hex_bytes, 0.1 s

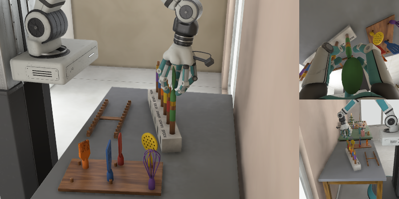R 78 446 1099, -15 99 1, -98 -15 -11, 44, tips 0 -31 147, 28 -9 147, 18 24 147, -18 24 146, -28 -9 146. Base. Camera 669, 0 41 91, 100 0 0

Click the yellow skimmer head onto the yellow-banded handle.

7FB80E73B800800800B7F800800800800800800800800800800800800800800800800800800
